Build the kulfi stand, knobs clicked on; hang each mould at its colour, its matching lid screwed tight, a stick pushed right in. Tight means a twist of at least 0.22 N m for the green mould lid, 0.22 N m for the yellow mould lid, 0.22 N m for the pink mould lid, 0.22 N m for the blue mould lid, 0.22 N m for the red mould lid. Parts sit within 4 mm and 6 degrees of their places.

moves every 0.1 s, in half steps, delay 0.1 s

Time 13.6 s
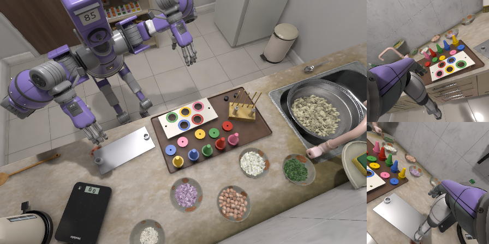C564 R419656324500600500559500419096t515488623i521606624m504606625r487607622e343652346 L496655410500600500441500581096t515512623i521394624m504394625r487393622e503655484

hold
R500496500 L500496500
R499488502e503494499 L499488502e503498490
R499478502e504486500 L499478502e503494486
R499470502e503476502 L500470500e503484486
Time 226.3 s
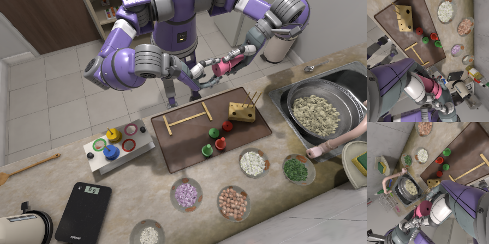C564 R525614352587500550515595474041t517518625i524574626m505575625r490541559e425632365 L532614357411505454498400492032t515477624i524430625m507429625r490457556e604632426

Rt503544483i498476493m500479492r500501498
Rr500501499
L500498500
R501502498502500501500r500501499 L500498500497500498500
R503502499507500504500 L500498500488500493500
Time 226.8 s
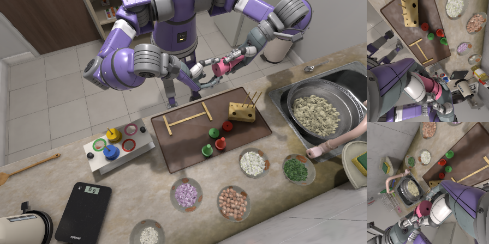C564 R525614352587500550517594470041t517518625i525574626m505575625r490542557e424633366 L532614357411505455502401485032t516477624i524430625m507429625r490457556e603632425

R502500501511500509500 L500498500476500486500
R501500503518500513500 L500498500462500478500
R501502503526500515500 L500500500450500471500
R501502503528500516500 L499500502444500468500t502461484i497521493
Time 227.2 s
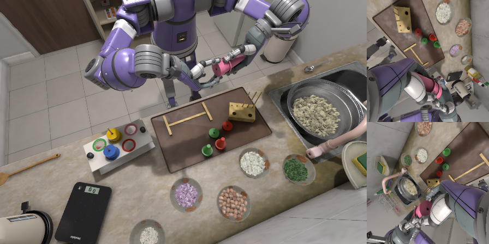C564 R525614352587500549512597478041t517518625i525574625m505575625r490543556e426631365 L532614357411506454492400503032t518477624i524430625m507430625r490457556e605632427

R502500501527498518500 L500498500444500468500
R502500501527498518500 L500498500444500468500
R502502501528500516500 L500500500446500469500
R501502503523500513500 L499500502457500475500
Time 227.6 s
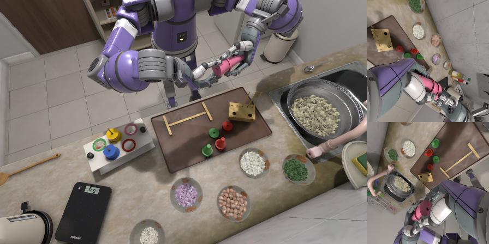C564 R525614352587500550500600499041t516518625i525574625m505575625r490543556e430629363 L532614357413507451470415543032t516477624i524430625m507429625r490457556e608634432

R499500502517500510500 L497500501467500481500
L498498499483500490500
L500500500
hold
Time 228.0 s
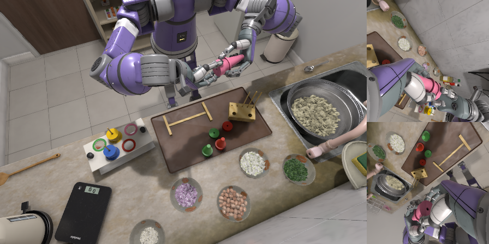C564 R525614353587500550493599512041t516518625i525574625m505575625r490543556e433628363 L532614357414507450459433562032t516477624i524430625m507429625r490457556e609637436

Rt504541485i496478494m500481494
Rt502529492i497485496m501487496
Rt501510498i499495499m500495499
Rt500499500i501500500m499500500 L499500497
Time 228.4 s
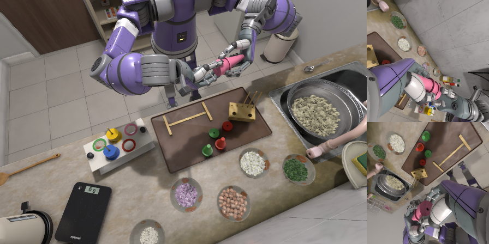C564 R525614353587500550493599512042t516517625i524574625m506575625r490543556e433628363 L532614357414507450459433562032t516477624i524430625m507429625r490457556e609637436

Ri501501500m499501500
Rt500499500i500502500m500502500
R500500500t500499500i500502500m500502500 L500500500
Rt500495500i500505500m500505500r500499502
Rt499491499i499509500m501510500r500499505
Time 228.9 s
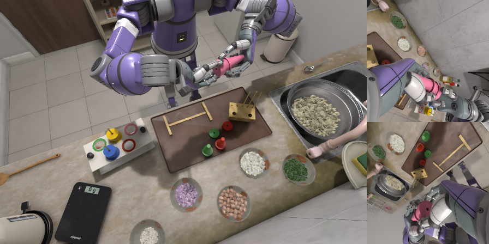C564 R525614353587500550493599512047t517514625i525576625m505577625r490543556e433628363 L532614357414507450459433562032t516477624i524430625m507429625r490457556e609637436

Rt499494500i499507500m501507500r500499505
Rt499498500m501503500r500499506
Rt499501500m501499500r500499505
Rr500499504
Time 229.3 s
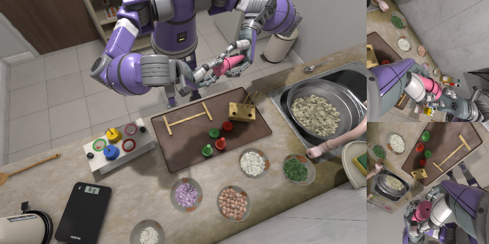C564 R525614353587500550493599512062t516507624i524584626m506585625r490541561e433628363 L532614357414507450459433562032t516477624i524430625m507429625r490457556e609637436

L500500500502500501500t503461485m498522491
R500500500493500496500t500501500r500500501 L500500500516500509500
R498500499484500491500t500503500i500497500m500497500r500500501 L500500500533500519500
R498500499474500485500t500506500i500495500m500495500 L500500500552500530500
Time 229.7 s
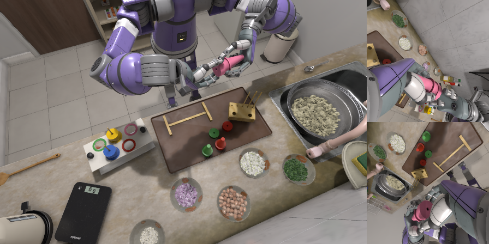C564 R525614353587500550495599510061t515509624i524584626m507584625r490540565e432628363 L532614357414507450461429558032t515477624i523430625m506430625r490457556e609636435

R500500500465500480500m500495500 L501500498566500538500
R500500500462500478500t500505500i500495500m500495500 L501500498573500542500
R501500498464500479500t500504500i500495500m500495500 L501500498574500540500
R500500500472500484500t500504500i500495500m500495500 L500500500559500534500
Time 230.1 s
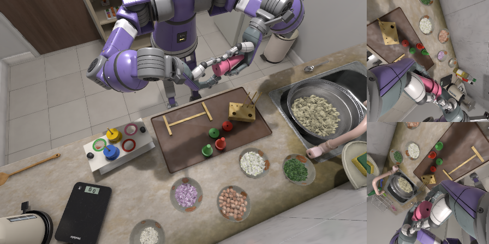C564 R525614353587500550508599486050t515514624i524579626m507579625r490540566e428631364 L532614357412506453484403519032t515477624i523430625m505430625r490457556e606633429

R500500500479500488500t499499500i500495500m500498500 L500500500542500524500
Ri500494500m500501500 L500500500523500513500
R500500500497500498500i500494500m500501500
Rt499509499i499496499m500496499
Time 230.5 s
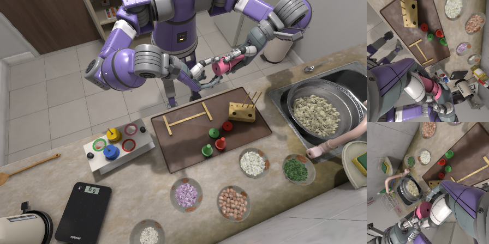C564 R525614352587500550517594471046t516513624i524573626m507576626r490540566e425633366 L532614357411505455502401486032t514477624i523430625m505430625r490457556e603632425

Rt501527495i498490497m499487496r500500497
Rt503541487i497482494m499480493 L501500498498500499500
R501500503505500503500t503544485i498479494m499480493r500500497 L501500498488500493500
R501500503512500507500t503544484i498478493m500478492r500500497 L500500500476500486500
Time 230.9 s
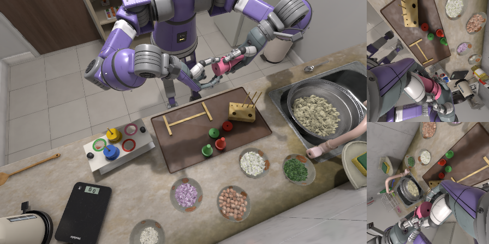C564 R525614352587500550517594470041t517516624i524571625m506574625r490540564e425633366 L532614357411505455502401486032t514477624i523430625m505430625r490457556e603632425

R501500503521500512500r500500497 L500498500462500478500
R501500503526500515500r500500497 L500498500450500471500
R501500503528500516500r500500497 L500500500444500468500
R501500503528500516500e517480494 L500500500443500467500
